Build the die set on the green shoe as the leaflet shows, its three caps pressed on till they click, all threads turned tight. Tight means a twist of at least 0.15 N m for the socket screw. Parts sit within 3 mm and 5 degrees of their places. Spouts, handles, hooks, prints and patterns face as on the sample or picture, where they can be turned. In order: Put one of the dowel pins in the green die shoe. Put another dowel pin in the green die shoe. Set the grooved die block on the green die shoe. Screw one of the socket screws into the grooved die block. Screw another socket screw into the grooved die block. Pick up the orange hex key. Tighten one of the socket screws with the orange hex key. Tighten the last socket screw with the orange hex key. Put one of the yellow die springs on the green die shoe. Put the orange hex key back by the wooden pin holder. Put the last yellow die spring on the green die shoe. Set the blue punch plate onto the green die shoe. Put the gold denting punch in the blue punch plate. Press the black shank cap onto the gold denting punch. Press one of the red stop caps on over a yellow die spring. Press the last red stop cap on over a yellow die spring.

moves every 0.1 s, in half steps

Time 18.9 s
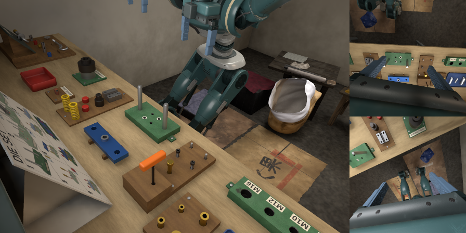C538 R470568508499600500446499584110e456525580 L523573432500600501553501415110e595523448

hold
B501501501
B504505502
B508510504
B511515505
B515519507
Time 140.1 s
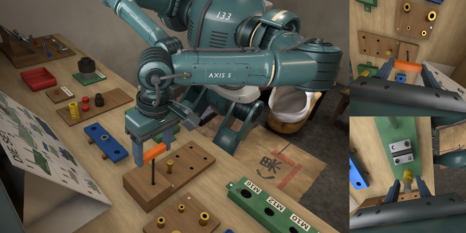C538 R502624414500600501573499568042e456545467 L495606352501600499425500434069e570550361

R477456516 L500532500
R451482532 L499526503
R427514542 L499518503
R400526538e447510568
R385522526e452514568
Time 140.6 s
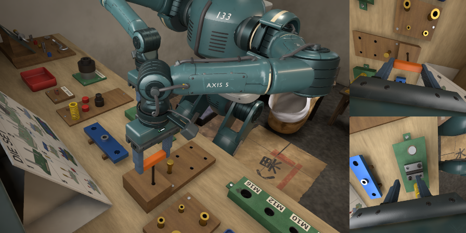C538 R487621422500600501573499568042e446544480 L495612352501600499425500434069e570552361

R378514516e459514564 L500500500
R375508511500500500500
R373504507
R373504507
R375506506
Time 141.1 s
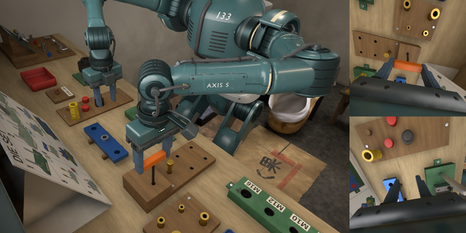C538 R453623425501600500573499568042e437549496 L495612352501600499425500434069e570552360

R379506506
R393504506
R412502505
R440500502
R464502501
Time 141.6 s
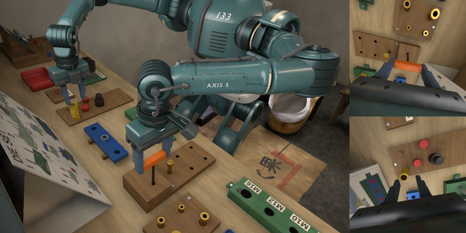C538 R426624427501600500573499569042e435553499 L495612352501600499425500434069e570552360

R484502499
hold
R500498500
hold
hold
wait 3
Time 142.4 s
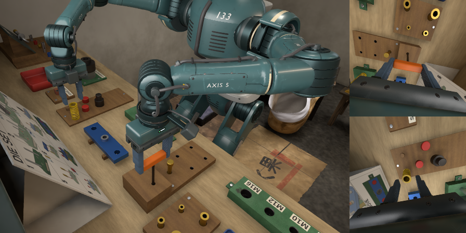C538 R425624427500600500573500569042e435554499 L495612352501600499425500434069e570552360

L498500501500500500513
hold
hold
hold
R499508498498502501500 L502490499
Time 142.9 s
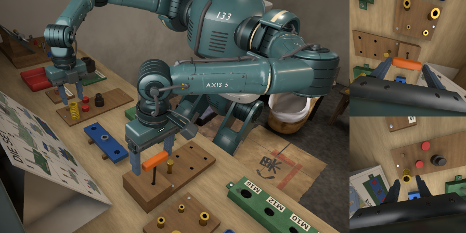C538 R425624427500600500573500569042e435554499 L495612353501600499425500434082e570552361

R497522495 L502474499
R498532496 L502454504500508500500e503474505
R498532496 L504440516500522500500
R500522500500500500460 L508434528500542500460
R500510500498500501460 L514436536500558500460
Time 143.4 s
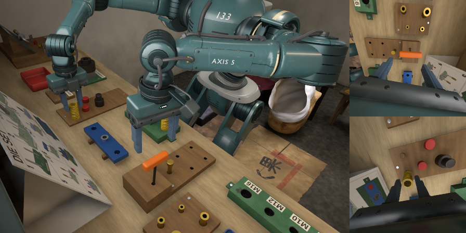C538 R424631426500600499573500568032e435557498 L496598356501600499412500452071e572547362

R500502500498500501463 L517456536500560500460
L514484531502554499467
L514514522502556499500e514504497
Re503492496 L516538521500568500500e517514493
L517566520500582500500e518528491
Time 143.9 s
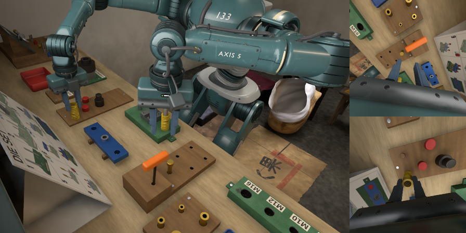C538 R424631426500600499573501568026e435556498 L500597363501600499400501502034e576547361

L522596520500594500500e519544488
L524606519500592500500e521548489
L520594517500582500500e516542492
L515572512500562500500e511532494
L509548509501542502500e505520497
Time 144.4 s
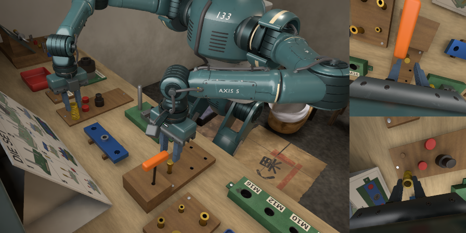C538 R424631426500600499573501568026e435556498 L506621368501600499429501571034e580557358

L505526504501522502500
L503510501500508500500
hold
hold
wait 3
R500484500
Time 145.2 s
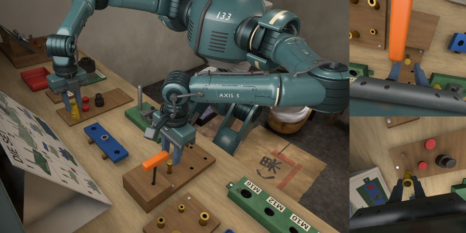C538 R424631426500600499573501568026e435556498 L506625369500600499437501578034e581559358

R503468501
R513454502
R526450507
R554448513
R579452518
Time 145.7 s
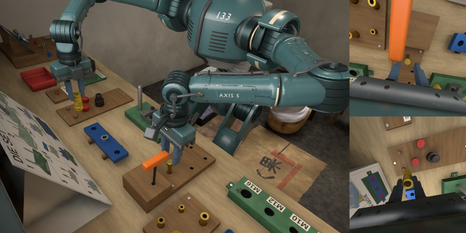C538 R431620427500600499573501568026e435550501 L506625368500600499437501578034e581559358

R595450518502500499500
R600446515
R601442508e517454493
R601440504
R602450510
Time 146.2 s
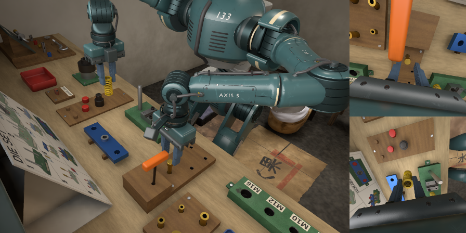C538 R457605431500600499574501568026e438539502 L506625369500600499437501578034e581559358

R600464520
R587482529
R568494532
R545502526
R526504516
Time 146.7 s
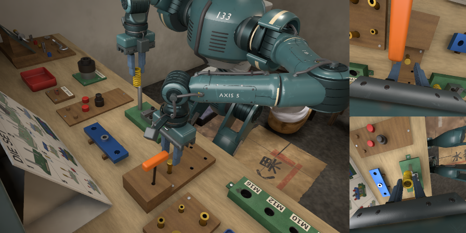C538 R478601437500600500574500568026e441533501 L506625369500600499437501578034e581559358

R511504508
hold
R500500500
hold
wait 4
R501502502
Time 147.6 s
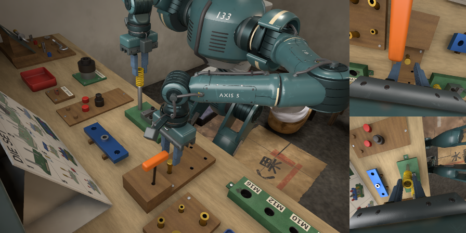C538 R479601438500600500574500568026e441533501 L506625368500600499437501578034e581559358

R499506503501500502500e504494498
R499512503
R500518500
R500530500
R500544500
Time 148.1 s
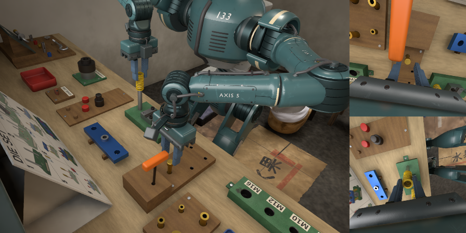C538 R479606439500600500574500568026e441534500 L506625368500600499437501578034e581559358

R500562500
R500574500
R500576500
R500568500e497528481
R500548500e498518488
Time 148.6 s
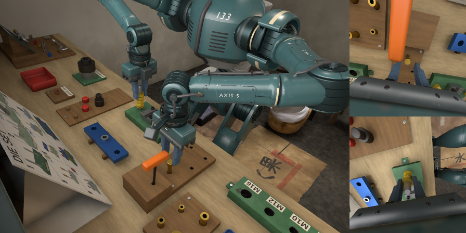C538 R479626439500600501574500568026e439542496 L506625368500600499437501578034e581559358

R500526500e499510494
hold
hold
hold
R500500500502500499516
hold
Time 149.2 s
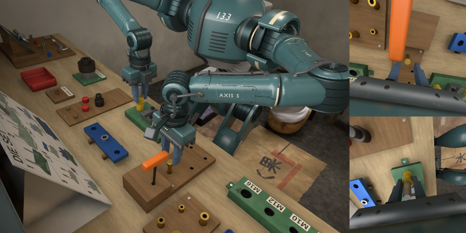C538 R479627439500600501574500568032e439544495 L506625369500600499437501578034e581559358

hold
hold
R500492500
R500476500
R499456498
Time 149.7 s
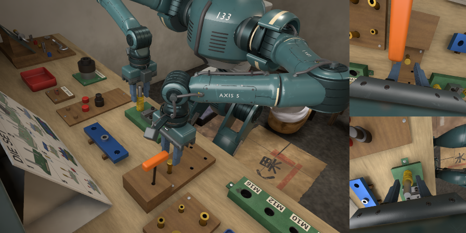C538 R479626439500600501574499568042e439543495 L506625368500600499437501578034e581559358

R499442498
R497436495
R494434489
R490438480
R483446468
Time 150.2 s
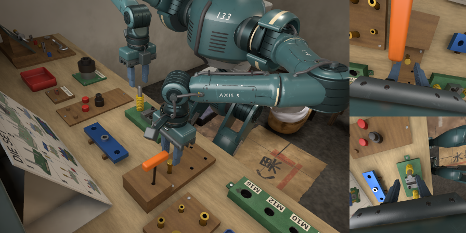C538 R478609436500600501574499568042e440536498 L506625369500600499437501578034e581559358

R476468449500500500522e511490478
R466498430e514506457
R456532415e513528442
R453558409e513544434
R453574409
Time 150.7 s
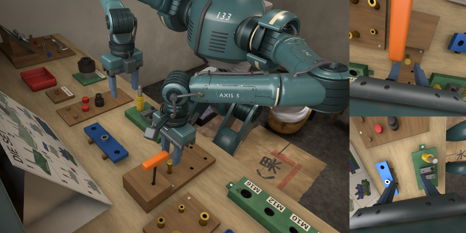C538 R468611417500600501574499568064e444540486 L506625368500600499437501578034e581559358

R454582411
R458578418
R463568429
R472550447
R482534466
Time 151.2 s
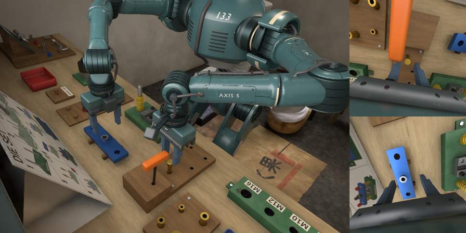C538 R458628397500600501573500568064e451556469 L506625368500600499437501578034e581559358

R488518481
R495508491
hold
hold
hold
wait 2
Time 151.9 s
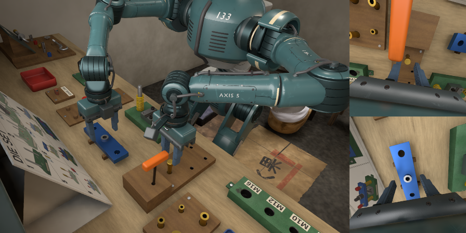C538 R456631395499600500573501568064e452558467 L506625368500600499437501578034e581559358

R500500500499500498500
hold
hold
R500512500
R500524500
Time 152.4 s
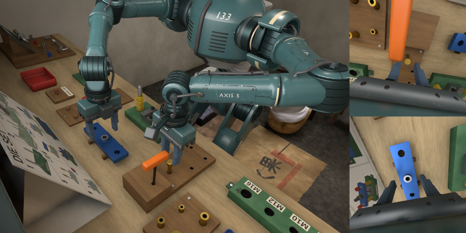C538 R456631395500600500573500568064e452559467 L506625369500600499437501578034e581559358

R502534499
R502536499
R500534500
R500524500498498501460
R500512500498498501460
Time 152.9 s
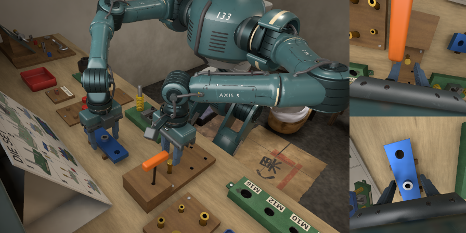C538 R456640394500600499573501568064e452564467 L506625368500600499437501578034e581559358

R500504500500500500460
R500500500500500500460
R500500500500500500490
R500500500500500500490
R500500500500500500490
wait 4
R501484502
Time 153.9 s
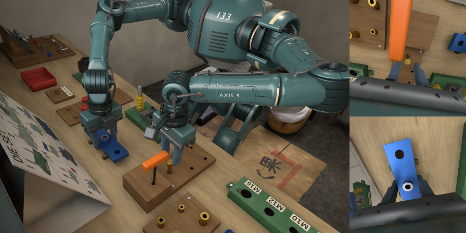C538 R456640394500600499573501569050e452564467 L506625368500600499437501578034e581559358

R499468507
R498450526
R501442549
R519434567
R541430575e471436558
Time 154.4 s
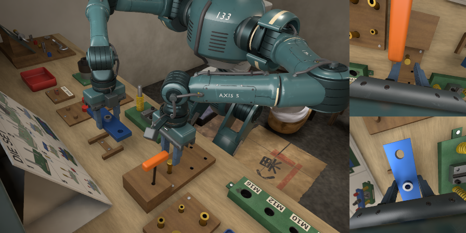C538 R458628404500600499573501568050e446554476 L506625368500600499437501578034e581559358

R563430573e484434551
R576430569e494438541
R587434563502500499500e502444530
R588442556e509452518
R584464544e513466504
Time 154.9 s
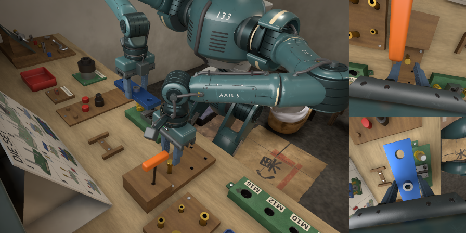C538 R480611423500600500573500568050e444538486 L506625368500600499437501578034e581559358

R574488534e514480493
R555504519e512492485
R532508506e509498486
R514506502
hold
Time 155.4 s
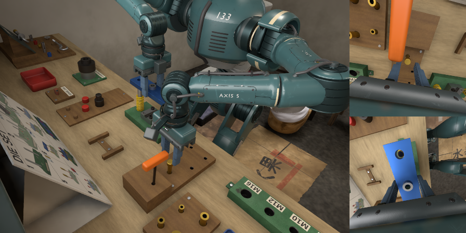C538 R490612427500600500573500568050e447536484 L506625368500600499437501578034e581559358

hold
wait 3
R499502498 L500512500
R499506498 L500522500
R501510497 L502526499
R502512499 L502520499500500500466
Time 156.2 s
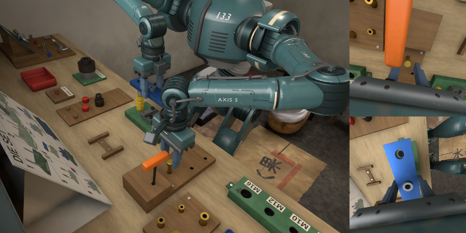C538 R490613426500600500573500568050e447537483 L506629368500600499437501578034e580561358

R500516500 L500512500
R500522500
R500530500
R500536500
R500532500
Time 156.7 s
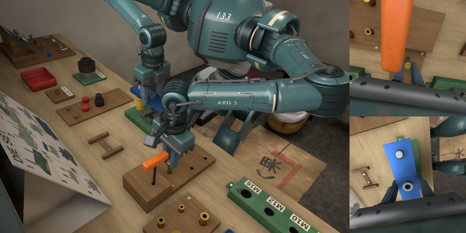C538 R490620426500600500573500568050e446540481 L506630368501600499437501578017e580561358

R500522500
R500510500
hold
hold
hold
R500502500502500499512
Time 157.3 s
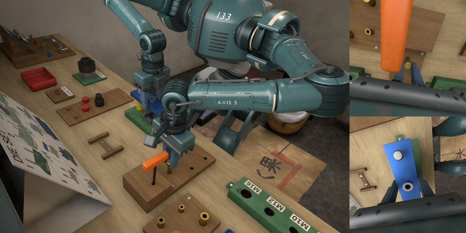C538 R490624426500600500573500568050e446542481 L506630368500600499437501578017e580561358

hold
hold
R501500502
R501492502
R500476500
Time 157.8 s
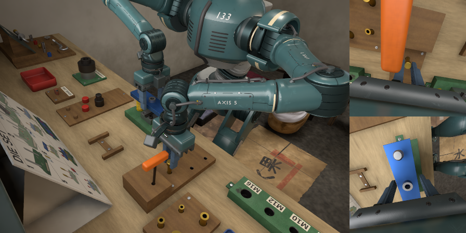C538 R490623426501600501573499568062e446542481 L506630368500600499437501578017e580561358

R496460500
R487448500
R466446504501502502476 L500490500
R437454508501506502500e484478547 L500476500
R412470517500510500500 L497460506500496500500
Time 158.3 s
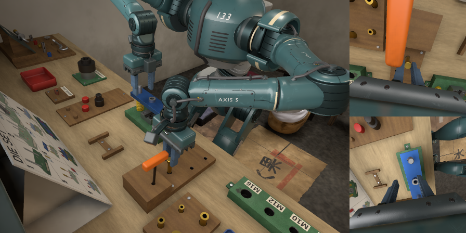C538 R483611427500600501574500567050e444537488 L506628368500600499437501578017e580560358

R397492527500512500500 L491448518500490500500
R390516535500512500500 L480440540500476500500
R392530540500512500500 L468436564499458498500e455462510
R401542547500512500500 L457436583501446497500e442456514
R410552553500510500500 L455436591502440499500e436454520
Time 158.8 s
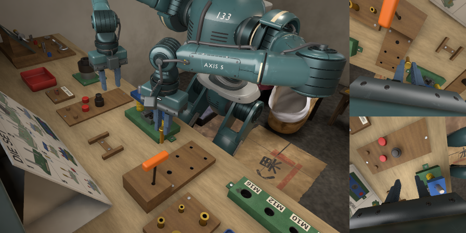C538 R453617438501600500582499557038e436542507 L499610384501600499414501551017e572552360

R426554552501510502500 L458442596500436500500
R443548546499508503500 L461452603500434500500
R459540535498506501500e493514535 L469468610500434500500
R475526522500504500500e497508520 L478484615500436500500
R488512511e498504510 L488496608501440502500
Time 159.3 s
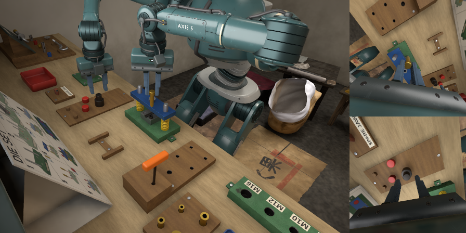C538 R441627448501600500585499552038e433548518 L491602413501600498400501494017e554542369

R496506505 L495506590501450502500
L497508569503464501500
L498508544502476499500
L499504523500486500500
hold
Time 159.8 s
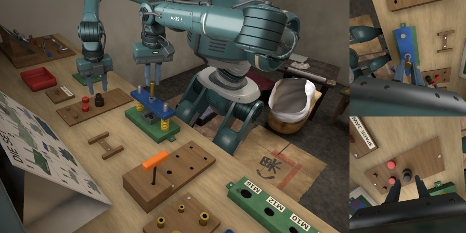C538 R441628448501600500585499552038e433549519 L491603426501600498405500469017e545539375

hold
hold
hold
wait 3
R500508500 L500502500
R497518499500502500500 L500508500502500499500e501496502
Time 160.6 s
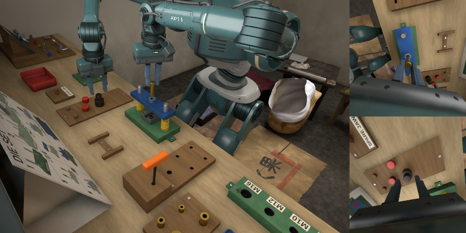C538 R441629448501600500585499552038e433549519 L491604426501600499405500469017e545539375

R497528499 L500514500
R497532499 L500518500
R500526500 L500524500
R500518500498500501462 L500532500
R500510500 L500538500
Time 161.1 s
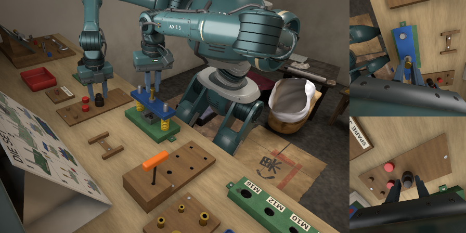C538 R441635448500600499586500552033e432552517 L491610426501600499405501469017e544541374

L501540502
L501532502
L500520500
L500510500
hold
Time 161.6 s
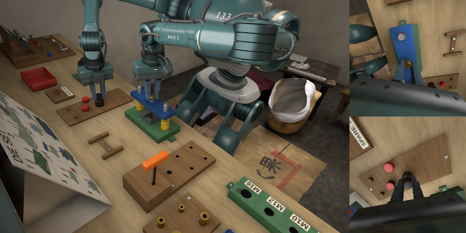C538 R441635448500600499586500552021e432552517 L491617426501600499405501469017e543545374

hold
L500500500500500500515
hold
hold
hold
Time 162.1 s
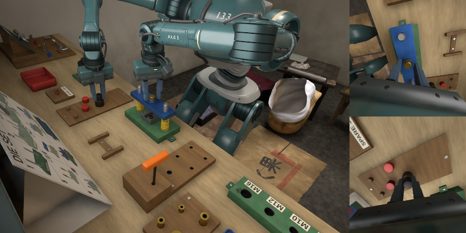C538 R441635448500600499586500552021e432552517 L491617426501600499405501469032e543545374

L500496500
L502482499
R500498500 L506470495
R504482498 L523472479
R510462493 L541480458e556486473
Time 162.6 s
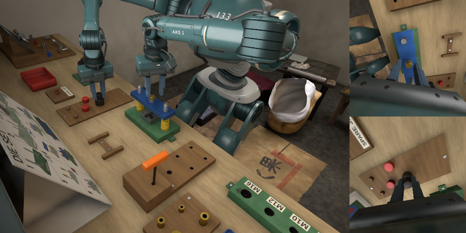C538 R441634448500600499586500552021e432552517 L493612424501600499405501470032e546543372

R530440480 L565484435e587492459
R551422469 L581488417e611502454
R567410461 L589490411e626512457
R574406455 L591492410e633516469
R583414455502500499500 L591492410e637520481
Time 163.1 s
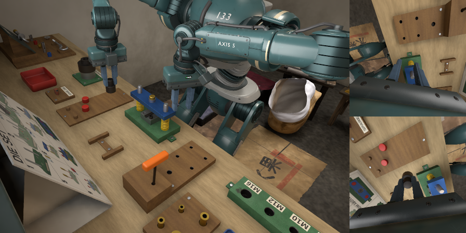C538 R456611438500600500586500552021e436541510 L516608400501600500405501469032e576544362

R592428457 L591490410e636528493
R606456456 L590490408e631534504
R612484460 L587492412e625538514
R603504469 L577492422e605536520
R586514478 L563492436e576530521
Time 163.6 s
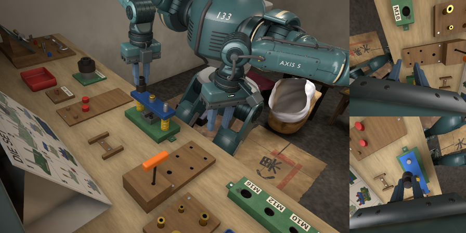C538 R484605428500600501586500551021e445533491 L538606378500600500405501469032e610553363

R560514485 L544494455
R536510491 L525498471
R515504494 L511498487
hold
R500500500 L500500500
hold
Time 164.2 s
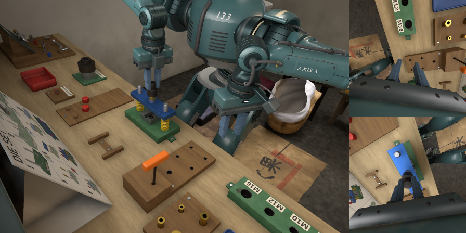C538 R490607426500600500586500551021e448532485 L543605373501600500405501469032e618556366

hold
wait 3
R498502501
R498504501
R500510500
R500514500
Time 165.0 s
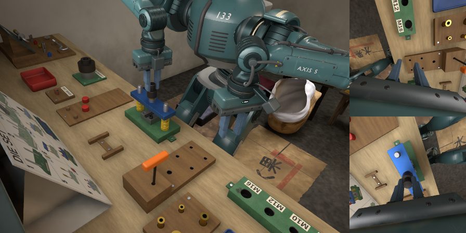C538 R490608426500600500586500551021e448533485 L543605373501600500405501469032e618556366

R501514502
R500510500
R500508500
R500508500
hold
hold
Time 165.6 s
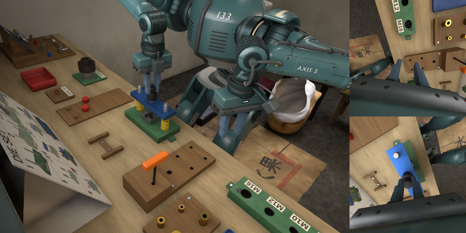C538 R490611426500600500586500551021e448534484 L543605373501600500405501469032e618556366

hold
R500504500
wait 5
R502502499500514500500
R502504499500526500500
R500504500501532502500
R500502500501530502500e508488498
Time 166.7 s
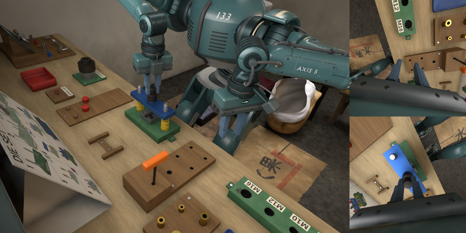C538 R490611426500600501593500537021e448534484 L543605373501600500405501469032e618556366

R500500500500518500500
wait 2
R500498500500500500500
R500500500
R500504500
R500510500
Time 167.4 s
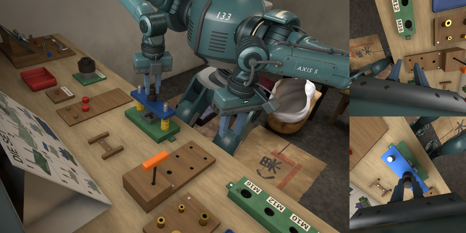C538 R490612426500600501595500530021e449533483 L543605373501600500405501469032e618556366

R500516500
R498518501
R498524501
R498530501
R498530501
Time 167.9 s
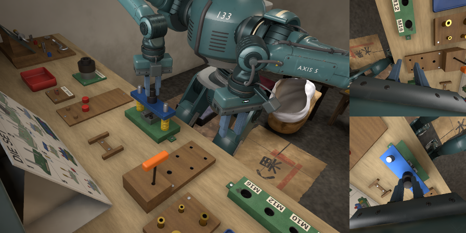C538 R490613426500600500595500530021e449534483 L543605373501600500405501469032e618556366

R498530501
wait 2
R498518501
R498510501
R498502501
R498496501
